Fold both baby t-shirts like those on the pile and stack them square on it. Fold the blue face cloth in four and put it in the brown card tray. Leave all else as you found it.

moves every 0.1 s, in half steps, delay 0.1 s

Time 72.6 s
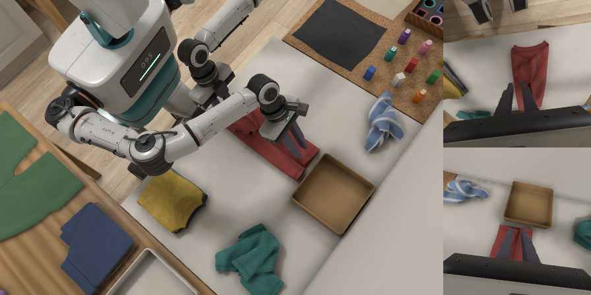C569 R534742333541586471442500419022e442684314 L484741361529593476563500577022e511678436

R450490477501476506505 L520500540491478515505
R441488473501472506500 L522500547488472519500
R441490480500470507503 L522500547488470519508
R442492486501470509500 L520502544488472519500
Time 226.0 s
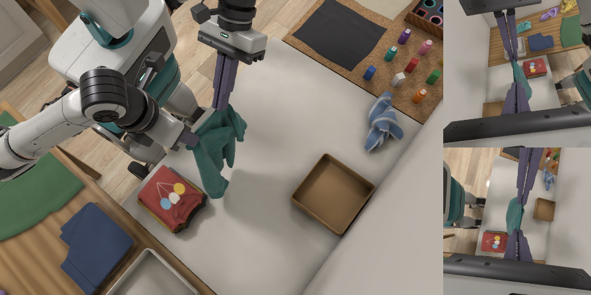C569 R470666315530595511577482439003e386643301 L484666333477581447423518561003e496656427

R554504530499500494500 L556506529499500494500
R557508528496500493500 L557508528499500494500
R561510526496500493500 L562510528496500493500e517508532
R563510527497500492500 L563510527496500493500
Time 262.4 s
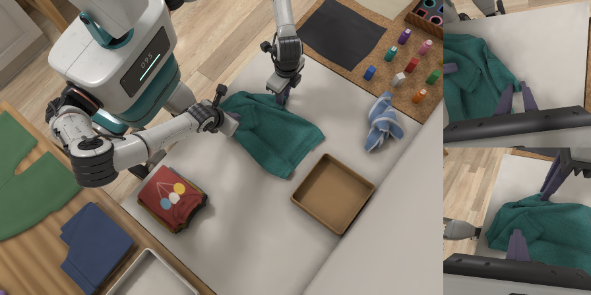C569 R487760370532586539578500437000e420661302 L525763387500600499563500577022e516696462

L495506496500500500496
L495506496
L495506496501500502495
hold
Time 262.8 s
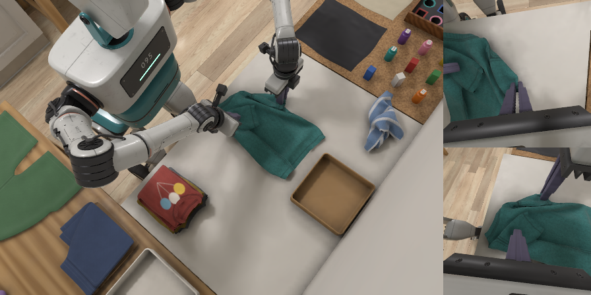C569 R487760370532586539578500437000e420661302 L524762386500600499563500577008e516696461

L496506498
hold
hold
hold
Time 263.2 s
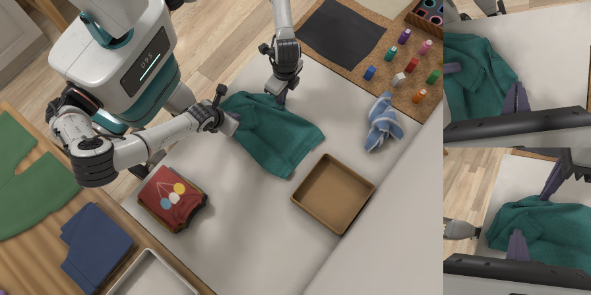C569 R487760370532586539578500437000e420661302 L523763385500600500563500577004e516696460

R500506500 L500488507500500500500
R502508499 L501470516500498500500
L500470531500492500500
L500480542500486500500
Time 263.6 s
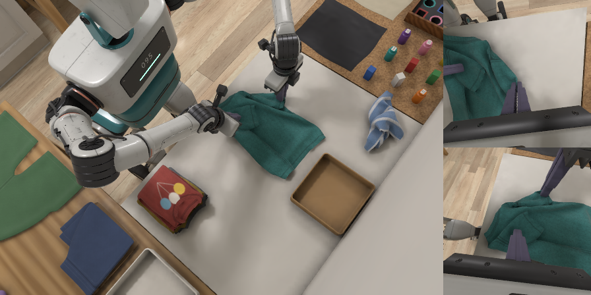C569 R487761370532586539578500437000e420661302 L524760387500600500563500578004e516695462

R500504500 L501490551500482500500
L498494553500482500500
L494498548501484502500
R500504500498500501500 L490500541503484501500
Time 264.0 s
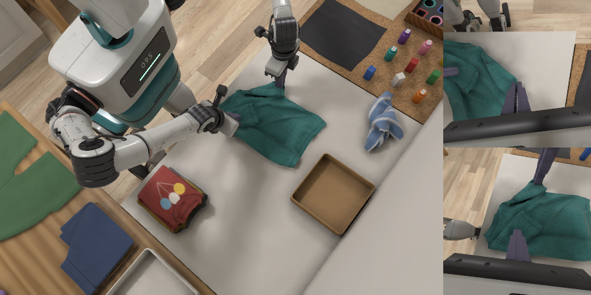C569 R487761370532586539578500437000e420661302 L523757397500600499553501585004e514694472

L490504537503484501500
L488508533500484500500
L486512530500484500500
R499504498 L487512525501486502500
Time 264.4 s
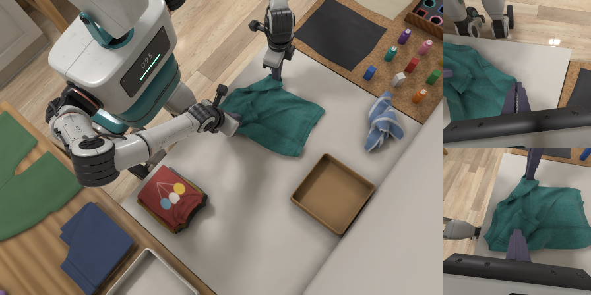C569 R487761371532586539578500437000e420661302 L520758406500600499541501591004e511695480

L492508514501492502500
hold
L501500502
hold
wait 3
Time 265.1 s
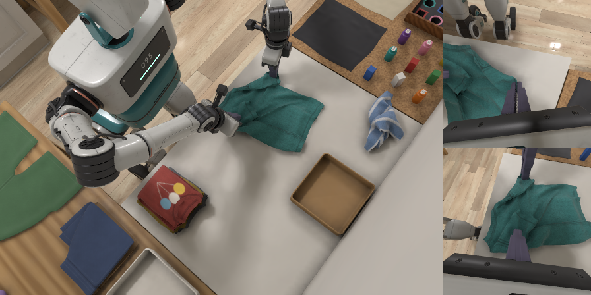C569 R487761371532586539578500437000e420661302 L519759409500600500536501593004e510696484

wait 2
L500504500502500499510
L500508500502500499518
L501508502
L502506503500500500517
L505502509
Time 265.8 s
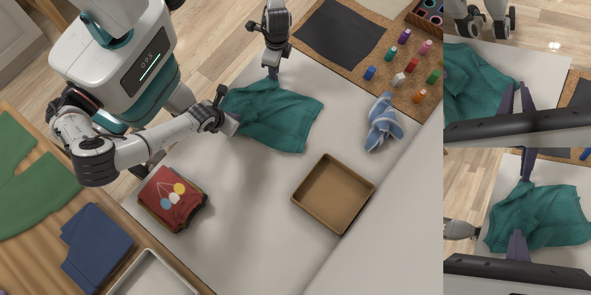C569 R487761370532586539578500437000e420661302 L519760409500600500536500593017e510697483

L509498518
L512496523
L511494521500500500509e489490521
L510478508500508500500e495486508
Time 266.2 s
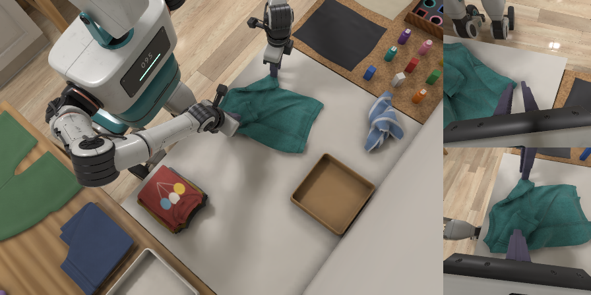C569 R487761370532586539578500437000e420661302 L520760412500600500536500593023e508697487

L509458495500516500508
L506436482500518500500
L506426475500516500500
L503450482500510500500
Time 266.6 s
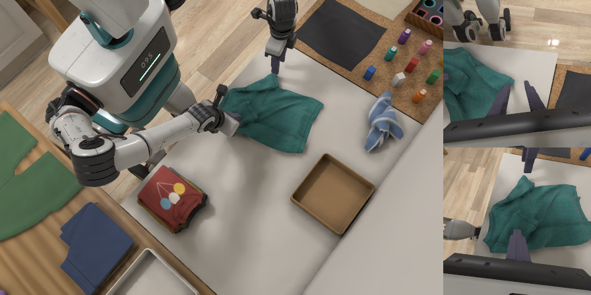C569 R487761370532586539578500437000e420661302 L522753413500600500543500590040e508693486

hold
L500500500
hold
L500504500
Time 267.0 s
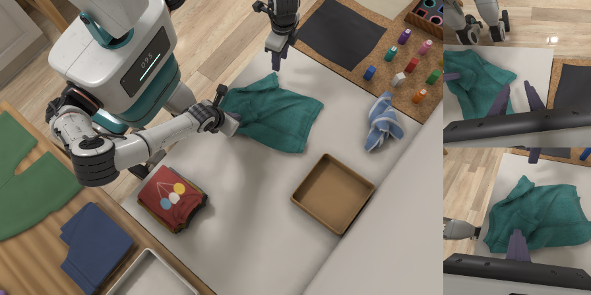C569 R487761370532586539578500437000e420661302 L523745410500600500549500587040e509691483

L496518500498508497500
L492534498496516493500
L490540499496518493500
L493538500496518493500
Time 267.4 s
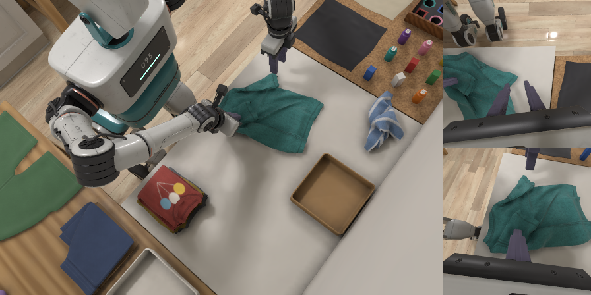C569 R487761370532586539578500437000e420661302 L522750410503600498556500583040e509693484

L496536500495518491500
L497534499495516491500
L497534499498510497500
L500532500
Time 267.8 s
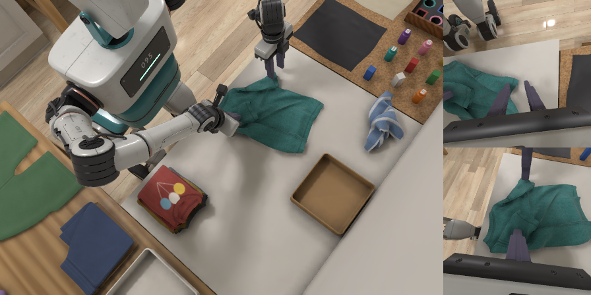C569 R487761370532586539578500437000e420661302 L520757410508599494566499576040e507696488

L500528500
L500520500500500500491
L499512498
L498506497500500500482
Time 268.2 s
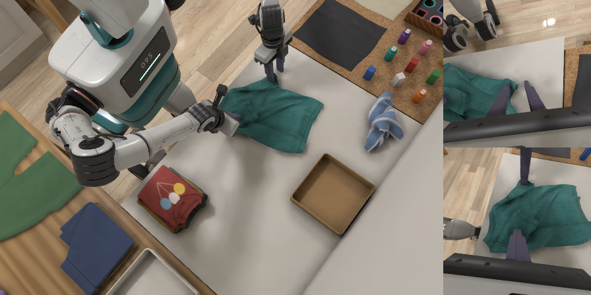C569 R487761370532586539578500437000e420661302 L520762410508599494566500575039e507698489

L498506497
L495504496500500500490
L494504494e501490494
R499500498 L495506496502500499496e503492493
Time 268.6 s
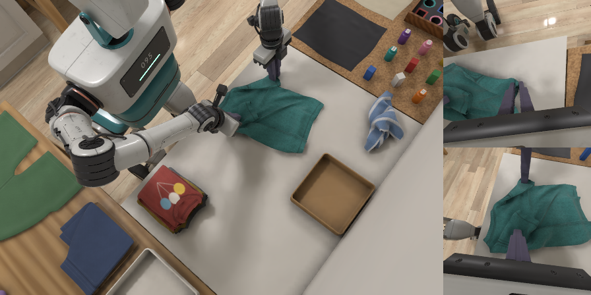C569 R487761370532586539578500437000e420661302 L520762409508599493566500575012e508698488

R501484497 L495504496
R503464498 L496506498501500502495
R505454497 L496506498
R507456496
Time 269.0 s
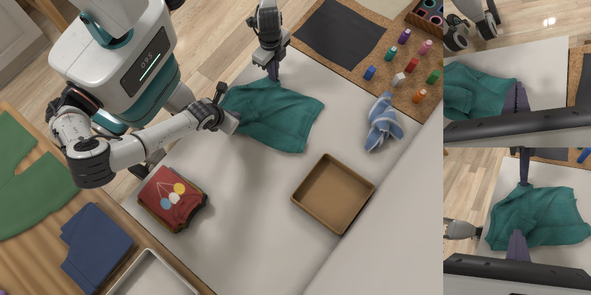C569 R488756370531587539578500437000e418660301 L519762408508599493566500575003e508697487

R510472494 L499504498
R515490491
R523500488
R532502487 L498504501
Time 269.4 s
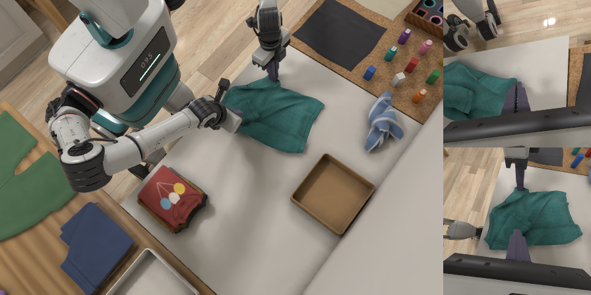C569 R490751368531587539578500437000e416660299 L519762407508599493566500575003e508697487

R541502482 L498502501
R548500479
R554500476 L498500501
R560502475 L499498503
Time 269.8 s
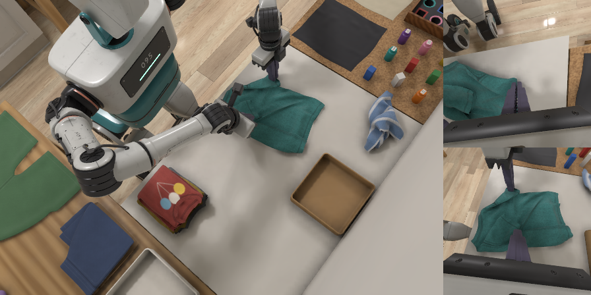C569 R500751364531587539578500437000e420665298 L519762408508599493566500575003e508697487

R568500472 L499498503
R575500470 L500496504
R581500467 L500496504
R586502464 L502496503
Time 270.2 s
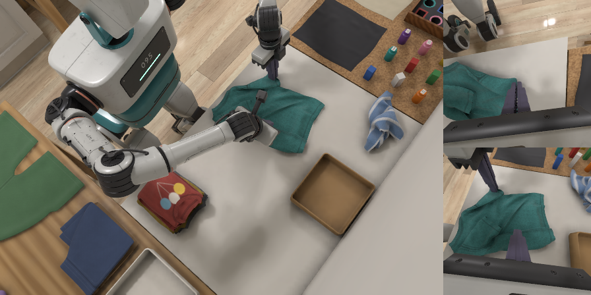C569 R513751359531587539578501437000e427673300 L518762408508599493566500575003e508697487

R592500462 L502494503
R592500462 L501494506
R560500475
hold
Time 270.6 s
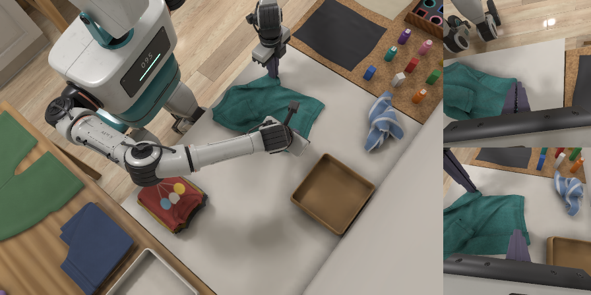C569 R532751351530587539578501437000e439684308 L519761409508599494566500575003e507697488

hold
hold
R501514497
R501528494e499506498
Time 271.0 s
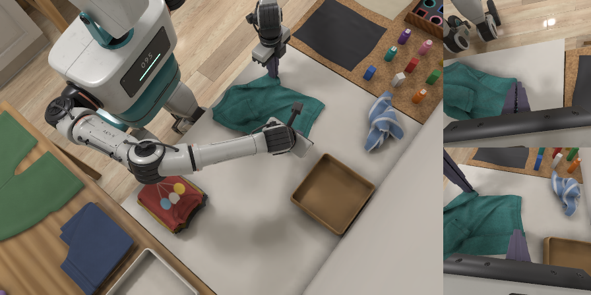C569 R535751350531587539578500437000e440686310 L519760409508599494566500575003e507697489

R501532494
R501530497
R501530497
R500528496
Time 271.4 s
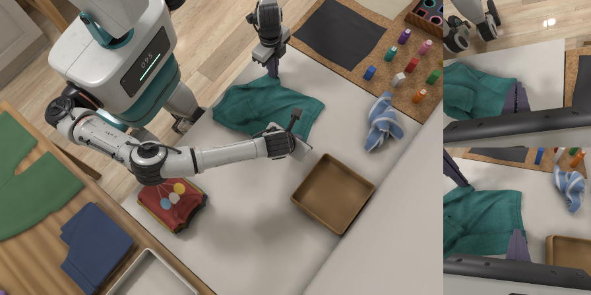C569 R535758349531587539578500437000e441688309 L519760409508599494566500575003e507697488

R498516489
R496506482 L498500501
R491504470 L495500503
R490504464 L493498504
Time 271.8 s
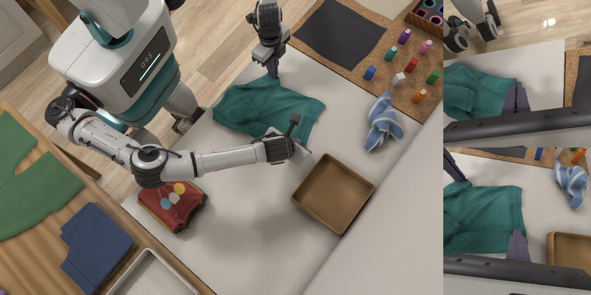C569 R534761346532587539578500437000e440690308 L518760409508599493566500575003e507697489

R489504462 L493498504
R489504462 L493500504500498500500
R488500465 L493500504500496500500
R487500468 L491498505500496500500
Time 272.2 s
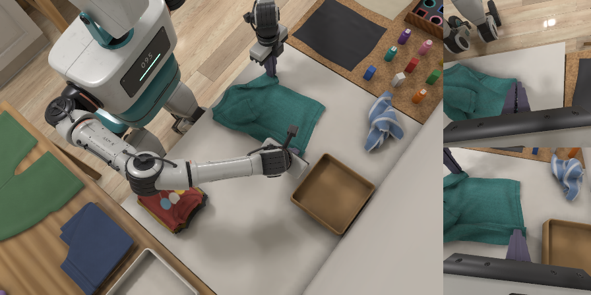C569 R532761338532587539578500437000e437691304 L517760410508599493565500576003e507697490

R488500470 L491498505500494500500
R488500470 L491498505498494501500
R488500472 L490498504498494501500
R489500474 L490498504500494500500
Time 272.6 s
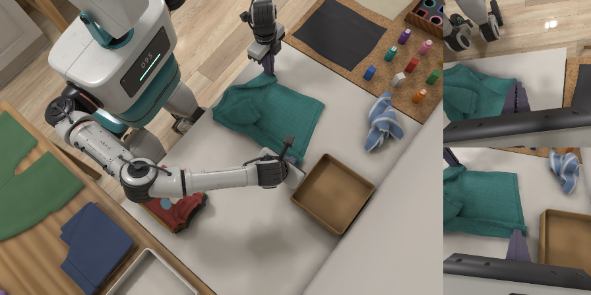C569 R529761331532587539578500437000e434691300 L515760412508599493562500578003e506697491

R492500484 L495500503
L498500501
hold
hold
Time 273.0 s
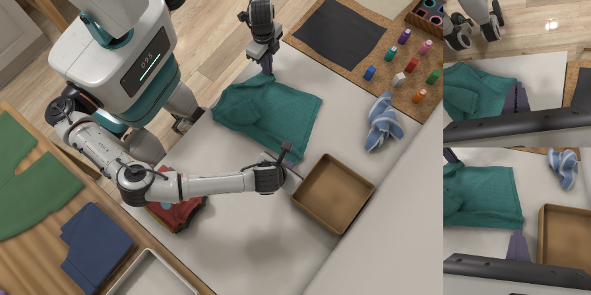C569 R528761328531587539578500437000e432691298 L514760412508599493561500579003e506697491

hold
hold
R502460511 L500502500495500496500
R504428526 L500500500491500489500
R507446542502504499500 L499498503491500489500
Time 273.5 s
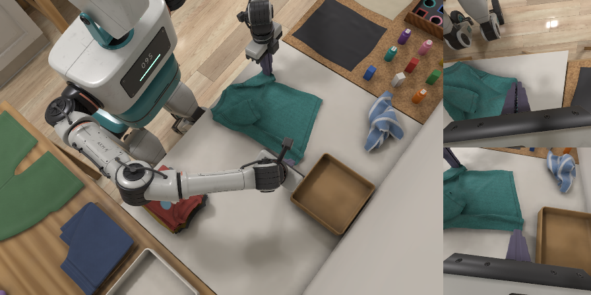C569 R528755330532587539578500437000e432689298 L514760412511599491561501579003e505697492

R515486554502506499500e511478521 L500500500494500494500
R526502569502508499500
R533502583502508496500 L500500500498500497500
R538504592502508496500 L500500500497500495500
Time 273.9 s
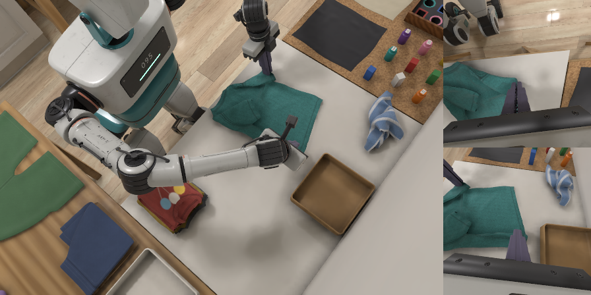C569 R532751343534586538574500433000e435684303 L514760412515598487561501579003e503698495

R541504597503508498500
R544506598503508498500 L500500500496498498500
R542506594502508496500 L500500500
R537508583502508496500 L500500500498500497500
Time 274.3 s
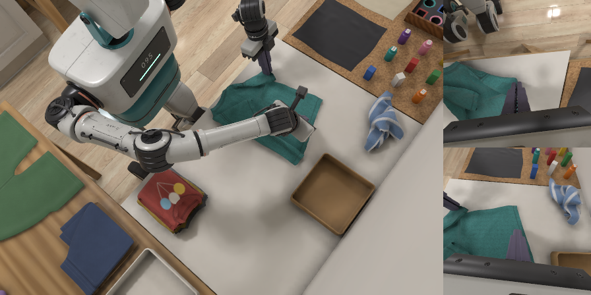C569 R540752362537585538571500430000e443685316 L514760412518597485561501580003e503698497

R531510570501508497500 L500500500497500495500
R524510551502508496500 L500500500497500495500
R516510533502506496500
R508520514502504499500 L500500500499500498500
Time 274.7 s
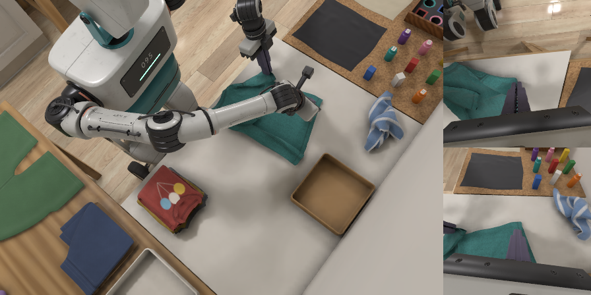C569 R548754379542583537566500425000e449687329 L514760412521596483561501580003e502699498

R501530506
R500532500
R502528496
R506516487
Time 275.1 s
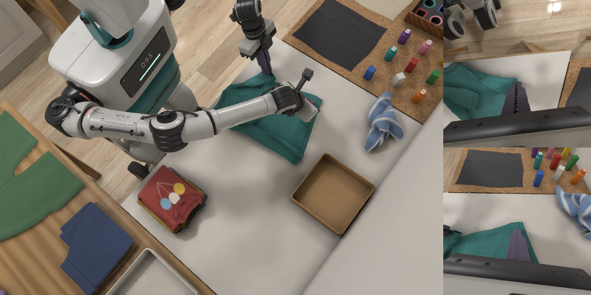C569 R548760380542583536565500424000e450691330 L514760412522596483561501580003e501699499

R510506478
R514506466
R516506457500502500500
R513506457500510500500
